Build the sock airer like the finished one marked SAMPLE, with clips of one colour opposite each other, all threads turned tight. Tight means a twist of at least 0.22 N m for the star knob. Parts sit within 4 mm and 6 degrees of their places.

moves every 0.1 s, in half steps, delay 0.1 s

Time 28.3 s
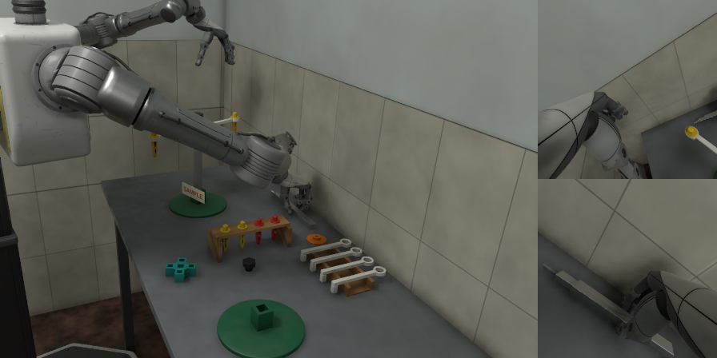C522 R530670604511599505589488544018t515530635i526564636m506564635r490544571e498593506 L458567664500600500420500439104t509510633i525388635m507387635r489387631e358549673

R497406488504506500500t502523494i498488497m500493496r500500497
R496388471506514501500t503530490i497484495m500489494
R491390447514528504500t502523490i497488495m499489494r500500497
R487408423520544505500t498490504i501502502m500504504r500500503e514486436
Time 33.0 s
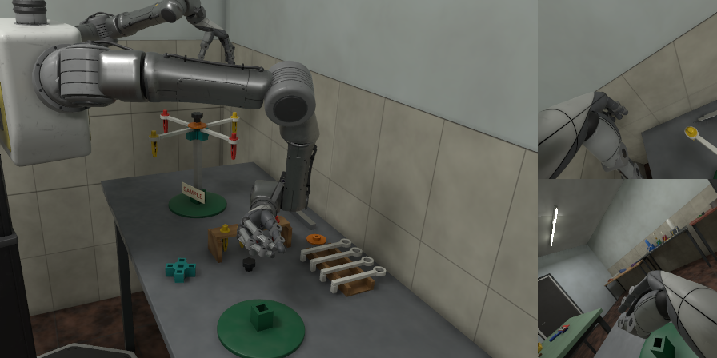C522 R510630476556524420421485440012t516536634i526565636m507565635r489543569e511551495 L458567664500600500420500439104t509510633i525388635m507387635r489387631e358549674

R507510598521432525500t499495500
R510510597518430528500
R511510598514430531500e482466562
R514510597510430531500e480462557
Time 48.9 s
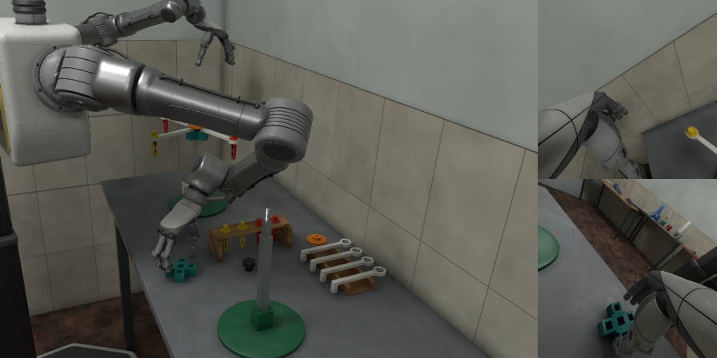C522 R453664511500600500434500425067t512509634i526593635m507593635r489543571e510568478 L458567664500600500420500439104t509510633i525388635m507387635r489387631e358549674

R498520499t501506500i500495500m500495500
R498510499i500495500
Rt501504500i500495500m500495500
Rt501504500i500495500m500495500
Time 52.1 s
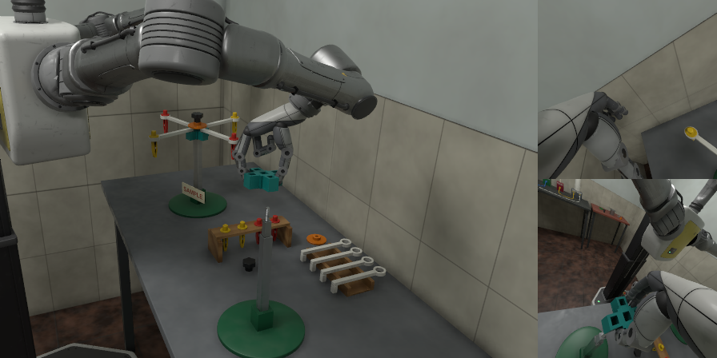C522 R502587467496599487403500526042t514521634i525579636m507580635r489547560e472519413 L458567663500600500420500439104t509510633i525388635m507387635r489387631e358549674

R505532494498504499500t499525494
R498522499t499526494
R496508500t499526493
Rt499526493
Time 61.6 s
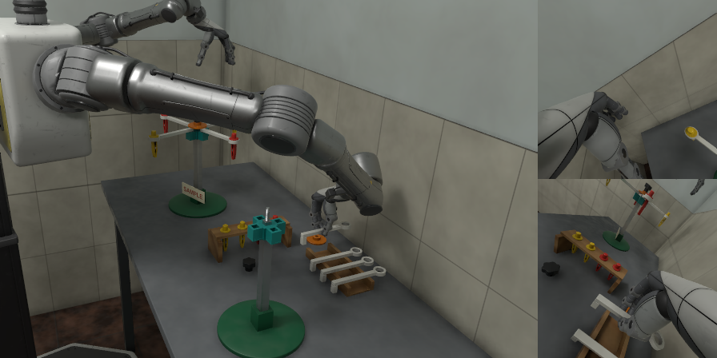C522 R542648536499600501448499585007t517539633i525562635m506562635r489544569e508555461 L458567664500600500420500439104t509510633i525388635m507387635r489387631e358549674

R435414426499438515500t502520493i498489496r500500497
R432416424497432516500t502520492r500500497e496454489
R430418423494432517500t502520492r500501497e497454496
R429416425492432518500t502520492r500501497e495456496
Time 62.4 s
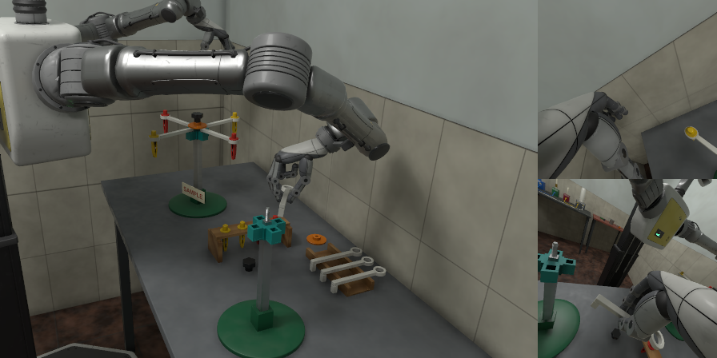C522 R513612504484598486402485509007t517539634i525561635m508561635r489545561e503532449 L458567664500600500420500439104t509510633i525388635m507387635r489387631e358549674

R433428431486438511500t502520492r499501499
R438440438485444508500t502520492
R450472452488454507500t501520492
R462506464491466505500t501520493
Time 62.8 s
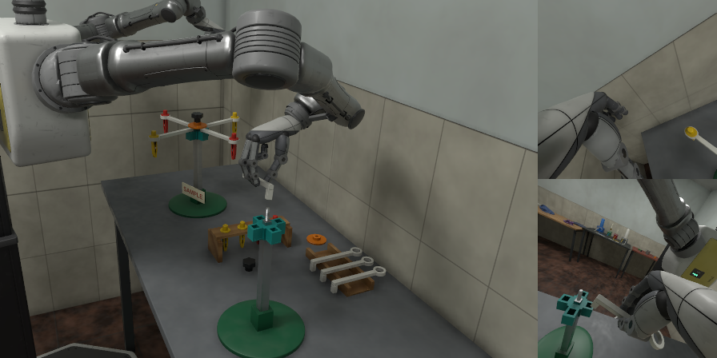C522 R499597488488595471408478467006t517539633i525561635m508561635r489546560e499524443 L458567664500600500420500439104t509510633i525388635m507387635r489387631e358549674

R477530478494480504500t501520493
R491538491t501520492
R497526496497498501500t501520492
R498508499t501520492
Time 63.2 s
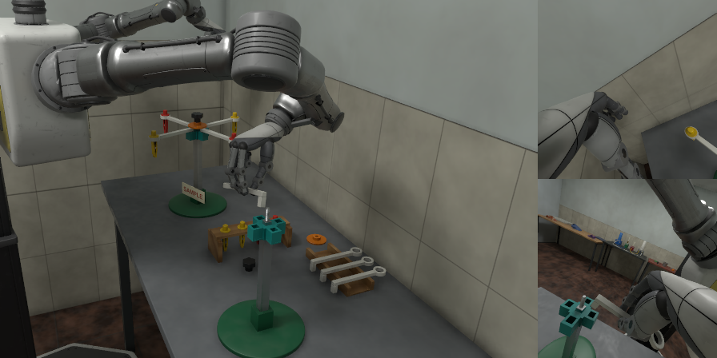C522 R494601483491593465416474453007t517539634i525561635m508561635r488547560e500526443 L458567664500600500420500439104t509510633i525388635m507387635r489387631e358549673

R496500500t501520492
Rt501520492
Rt501520493
Rt501520493
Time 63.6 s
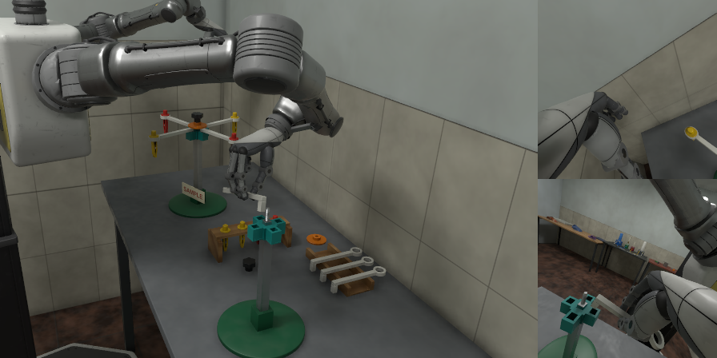C522 R494603483491593465416474453006t517539633i525561635m508561635r488547560e500527444 L458567664500600500420500439104t509510633i525388635m507387635r489387631e358549674

Rt501520492
Rt501520492
R498502499499502502500t501520492
R497510501497504507500t501520492
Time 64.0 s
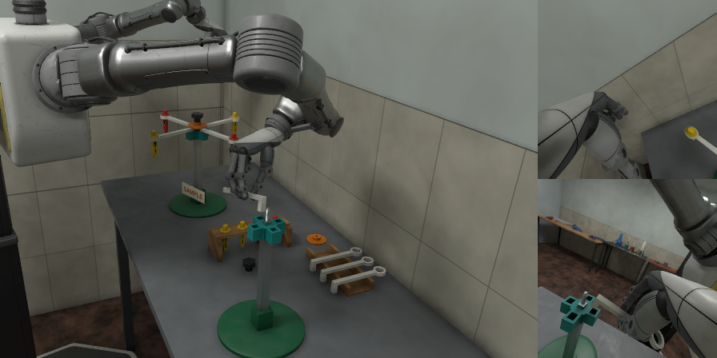C522 R494603483491593465416474453006t517539633i525561635m508561635r488547560e500527444 L458567664500600500420500439104t509510633i525388635m507387635r489387631e358549674

R497516501497504507500t501520492
R498516499t501520493
R497510501t501520493
R498502504t501520493
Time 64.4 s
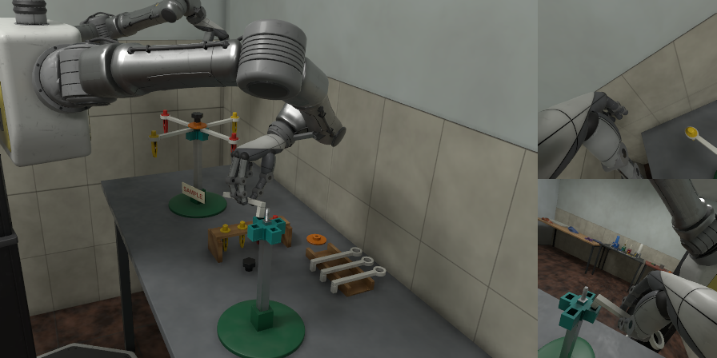C522 R494606483486592463416470455007t517539633i525561635m508561635r488547560e501529446 L458567664500600500420500439104t509510633i525388635m507387635r489387631e358549674

R499498506t501520492
R499498506505500498500t501520492
R498496504515500496500t501520492
R497490496528500493500t501520492
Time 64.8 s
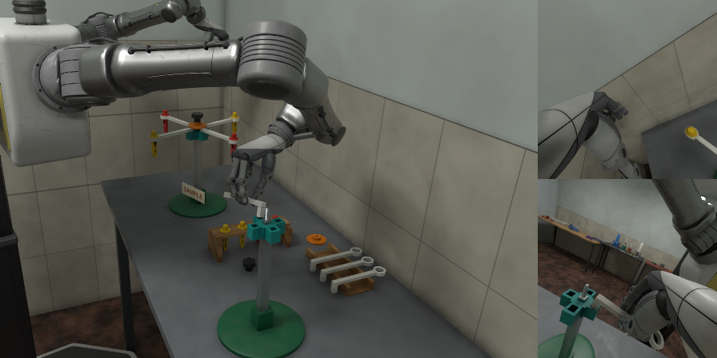C522 R494607484487593466416472454006t517539633i525561635m508561635r488547560e502529446 L458567664500600500420500439104t509510633i525388635m507387635r489387631e358549674

R494488489535500492500t501520493
R493488481536500490500t501520493m498490495
R494492484528500493500t501520493
R495496491514500498500t501520492
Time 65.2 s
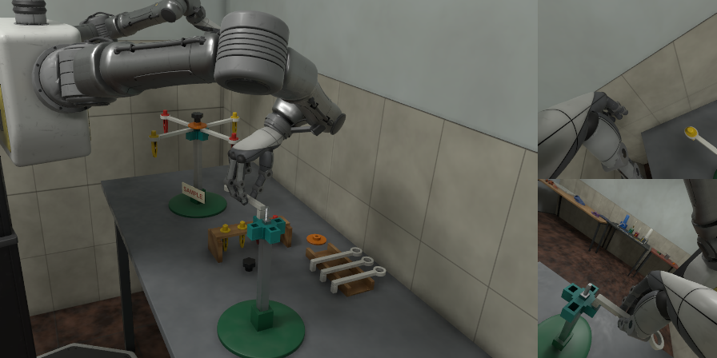C522 R494605483494599489414489450007t517539634i525561635m507561635r488547560e494525434 L458567663500600500420500439104t509510633i525388635m507387635r489387631e358549674

R498498499t501520492
Rt501520492
Rt501520493
Rt501520493
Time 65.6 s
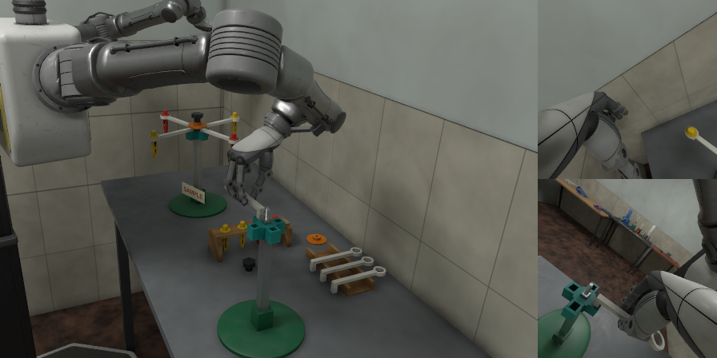C522 R494605483494600493414491449006t517539633i525561635m506561635r488547560e491524431 L459567664500600500420500439104t509510633i525388635m507387635r489387631e358550673

Rt501520493
Rt501520493
Rt501520492
Rt500520492
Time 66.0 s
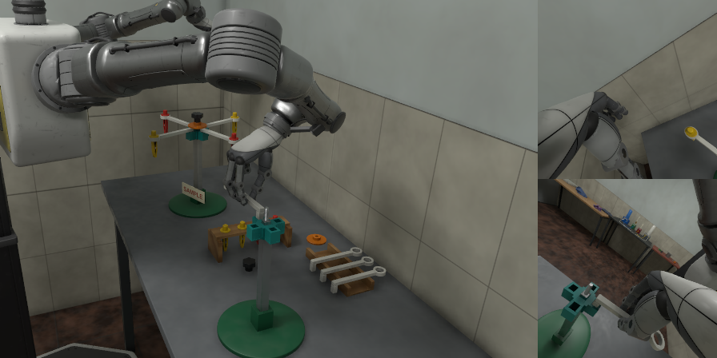C522 R494605482494600493414491449007t517539634i525561635m506561635r488547560e491524430 L458567663500600500420500439104t509510633i525388635m507387635r489387631e358549674

R495502497504498495500t500520492
R494506495510496493500t500520493
R494510493t500520493
R497510496503498499500t500515495i499492497m500493497
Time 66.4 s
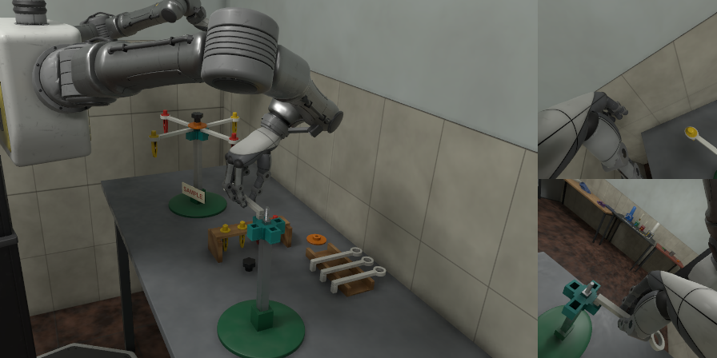C522 R494606482497600497415495447007t517539634i525561635m506561635r488547560e490524429 L458567664500600500420500439104t509510633i525388635m507387635r489387631e358549673

R498508499500498500500t500505498i500497499m500497499
Rt500500499i500501500m500501500
Rt500499500
Ri500501500m500501500
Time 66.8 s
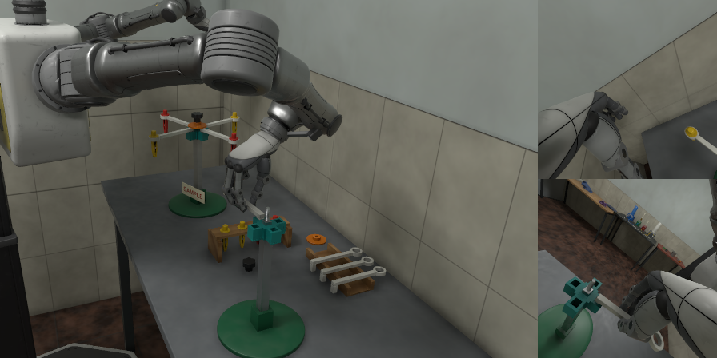C522 R494608482497600497416495447010t516537634i526563635m506563635r488547560e490524429 L458567664500600500420500439104t509510633i525388635m507387635r489387631e358549673

Ri500501500m500501500
Rt500498500i500503500m500503500
Rt499495500i500506500m500505500r500499503
Rm500505500r500499505
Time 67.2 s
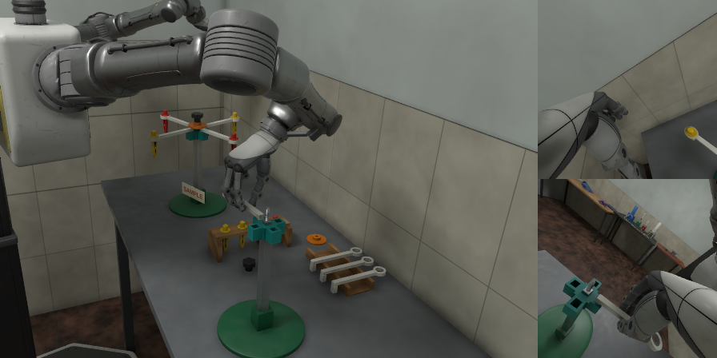C522 R494608481497600497416496447014t516535634i526565635m506565635r488546560e490524429 L458567663500600500420500439104t509510633i525388635m507387635r489387631e358549674

Rt500498500r500499506
R497494501t500499500m501502500r501499506
R497472501i500501500r501499505
R501450503500502500500r500499504
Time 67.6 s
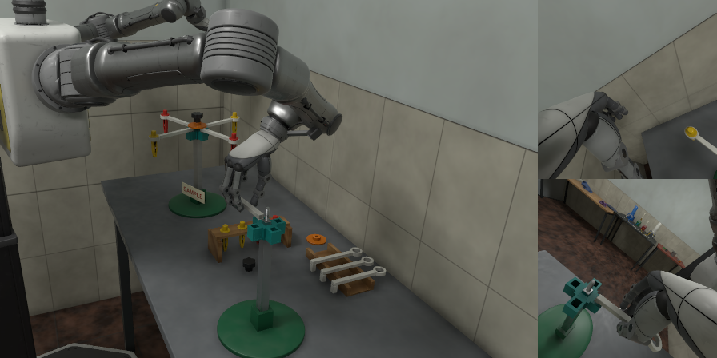C522 R494607482497600497416495447022t515532634i526569635m507569635r489545568e490524429 L458567664500600500420500439104t509510633i525388635m507387635r489387631e358549673

R510446511500510500500r500499503e498484504
R523460522500520500500
R541494535500534500500
R554530545501546498500
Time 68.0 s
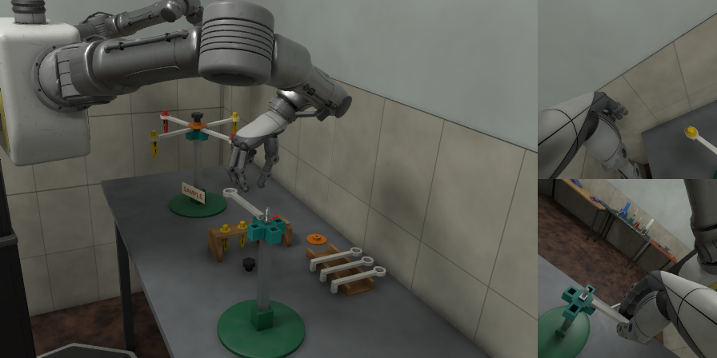C522 R498597485496600498410496456022t515531634i526570635m507570635r489543571e489521428 L458567663500600500420500439104t509510633i525388635m507387635r489387631e358549673

R566556553501558498500
R572570558501566498500
R575576562502568496500
R575576562501568494500e533540547
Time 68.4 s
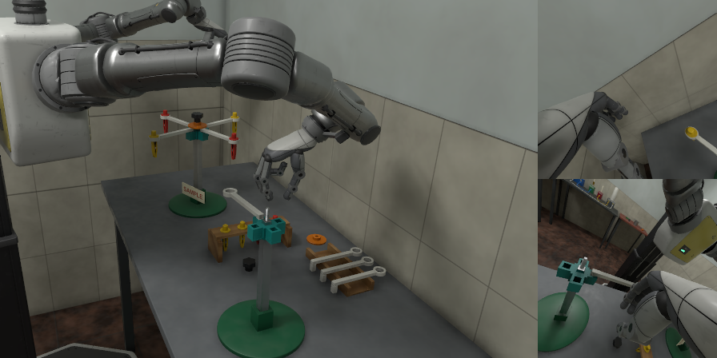C522 R513610497495600499400495499022t515531634i526570635m507570635r489543571e496527437 L458567664500600500420500439104t509510633i525388635m507387635r489387631e358549674

R574576563501568494500e530542545
R574576563501570494500e527552541
R576578564500570496500e524556542
R575578562502568496500
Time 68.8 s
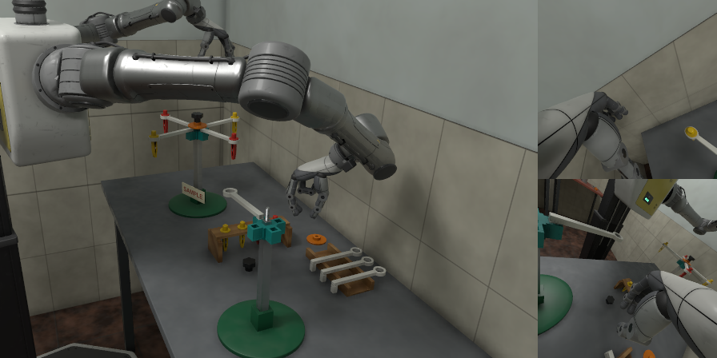C522 R530627511497600499413498548022t515531634i526570635m507570635r489543571e503537446 L458567664500600500420500439104t509510633i525388635m507387635r489387631e358549674

R575580562501568494500
R570582557501564494500
R553584547501550494500
R536586532500536496500
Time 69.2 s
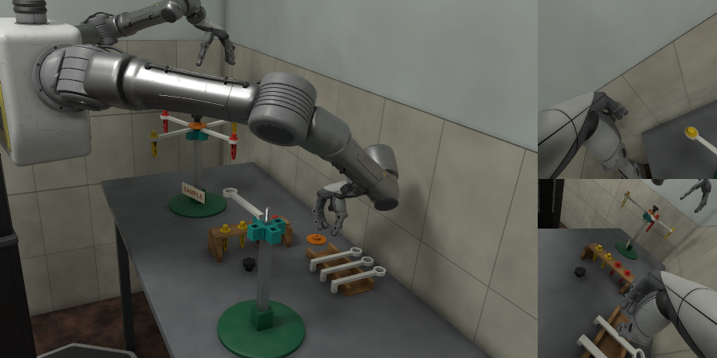C522 R546645524498600500445499583022t515531634i526570635m507570635r489543571e507550456 L458567664500600500420500439104t509510633i525388635m507387635r489387631e358549674

R517572517500520496500
R504552506502508496500
R500526500
R496508498
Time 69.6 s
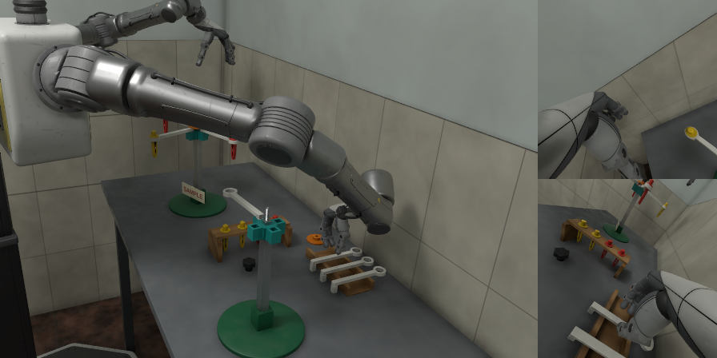C522 R550659527499600500456500590022t515531634i526570635m507570635r489543571e508562461 L458567664500600500420500439104t509510633i525388635m507387635r489387631e358549674

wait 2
R497498501
hold
R498500499
R498510499
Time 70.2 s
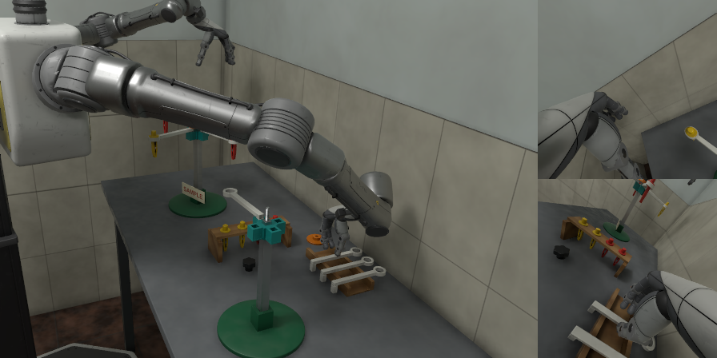C522 R550659527500600500456500590022t515531634i526570635m507570635r489543571e508563461 L458567664500600500420500439104t509510633i525388635m507387635r489387631e358549674

R497520501
R496524500
R496522500t500501500i500498500m500499500
R498514499t501504500i500495500m500495500
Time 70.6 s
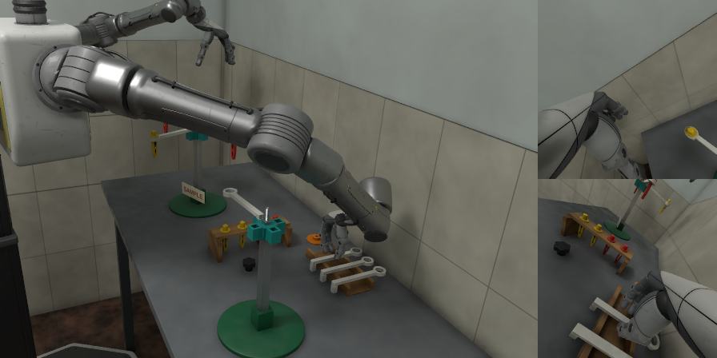C522 R550663527499600500456500590022t515531634i526570635m507570635r489543571e507566462 L458567664500600500420500439104t509510633i525388635m507387635r489387631e358549674

R498506499i500495500
Rt501503500i500495500m500495500
Rt500503500i500495500m500495500
R496498500t500503500i500495500m500495500
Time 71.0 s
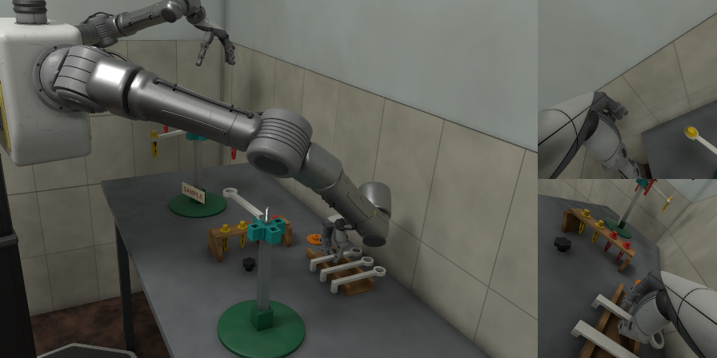C522 R550665527499600500456500590012t516535634i526564636m507564635r489543571e507568463 L458567664500600500420500439104t509510633i525388635m507387635r489387631e358549674

Rt500503501i500494500m500495500
R498494499t500503499i499498499m499498499
R498472499t501512496i499495497m499496497r500500498
R496442498t502521492i498492496m499492495r500500497
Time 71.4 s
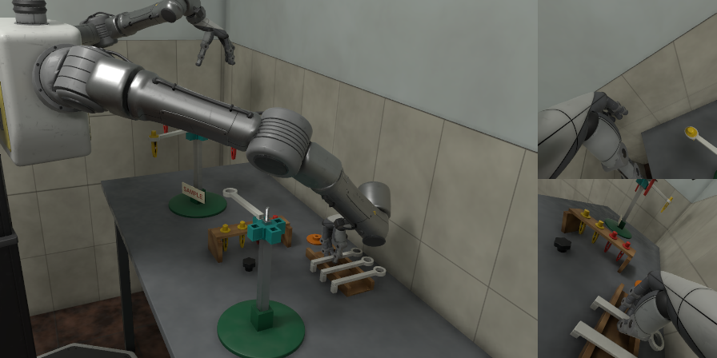C522 R550665527500600500456500590009t516535635i526560636m507561636r489543571e507568463 L458567664500600500420500439104t509510633i525388635m507387635r489387631e358549674

R489410486497500501500t502522491i498490496m499490495r500500497
R482390472495498502500t502521492i498489496r500500497e499414464
R472388452490498502500t502520493r500500497e492406456 Le504504500
R464394435487498505500t501520493r500500497
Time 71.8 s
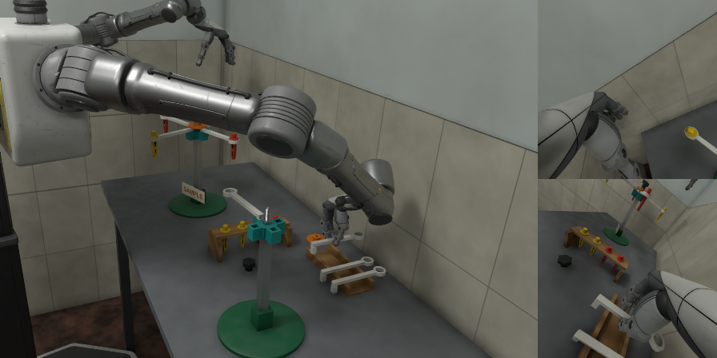C522 R548648524500600498455501589007t517538633i526561635m506561635r489544568e507554456 L458567664500600500420500439104t509510633i525388635m507387635r489387631e358549674

R458400425484496506500t501521493r500500497
R457404422483496508500t501521492i497489496r500501497
R456406420483496508500t501521492r500501497
R456406420483496508500t501521492
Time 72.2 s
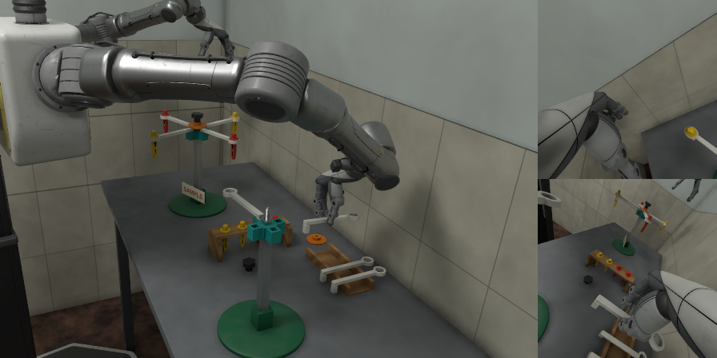C522 R539624506497599486453511588007t517538634i526561635m506561635r489544563e499532439 L458567663500600500420500439104t509510633i525388635m507387635r489387631e358550673

R456406420481496507500t501521492r500501498
R456406420481496507500t501520492
R457412422481496507500t501520492r500501499
R459424428483498508500t501520492i498488495r500501499
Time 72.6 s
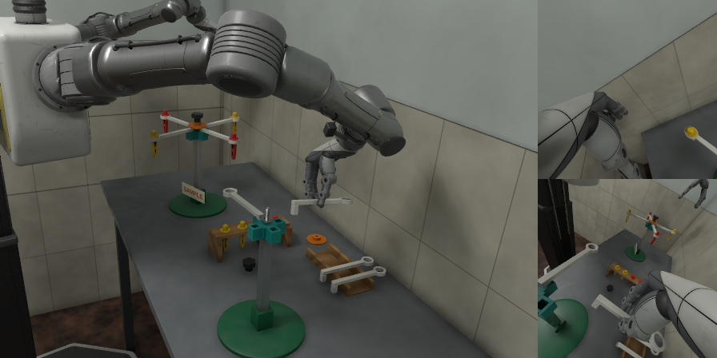C522 R531607491495597476450519585007t517538634i525561635m506561635r489545561e491524430 L458567663500600500420500439104t509510633i525388635m507387635r489387631e358550673

R466458440486498507500t501520492
R475492455489498506500t500520493m500490496
R485518475492498503500t500521493i498489496
R492532489t500521492
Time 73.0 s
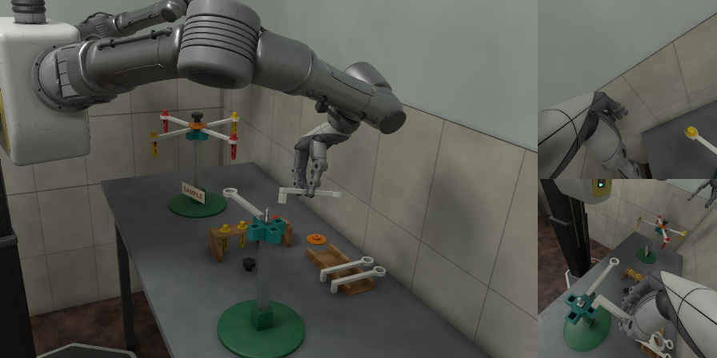C522 R523598477492594466448525582007t516538634i526561635m506560635r489546560e483521422 L458567663500600500420500439104t509510633i525388635m507387635r489387631e358550673

R495524497t500521492
R496508500t500521492
Rt500521492
Rt500521492
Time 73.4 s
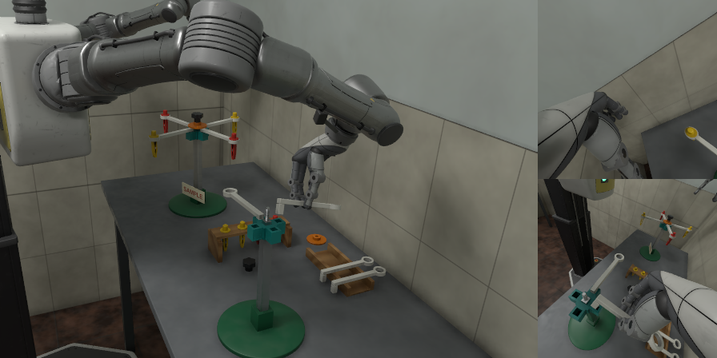C522 R523603476492593465447526581007t516538634i526561635m506561635r489546560e484522422 L459567663500600500420500439104t509510633i525388635m507387635r489387631e358550673

Rt500521492
Rt500521492
R497500501t500521492
R496506500502500501500t500521492
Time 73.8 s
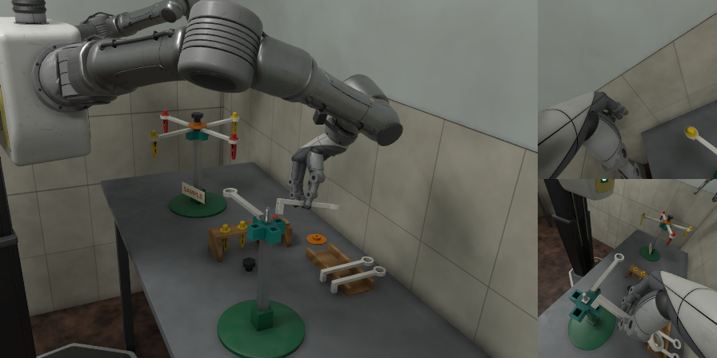C522 R523603476492593465448526581007t516538634i526561635m506561635r489546560e484522422 L458567663500600500420500439104t509510633i525388635m507387635r489387631e358550673

R494512499505498503500t500521492
R494512499t499521492
R496510500t499521492
R498506504t499521492
